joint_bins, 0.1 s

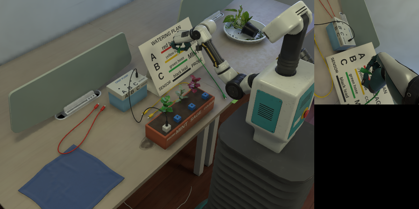R joints 40 1 95 10 -84 -37, 636 -229 263, 32 -23 -92, 82 55 15, 2, tips 18 33 106, 18 56 109, 7 45 62, -10 43 56, -22 42 51. Torso joints 353. Base. Camera -320 992 1296, 50 -55 -68, -74 -67 0

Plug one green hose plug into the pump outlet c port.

128 127 128 127 128 128 0 128 128 128 128 128 128 128 128 128 128 128 128 128 128 128 128 128 130 128
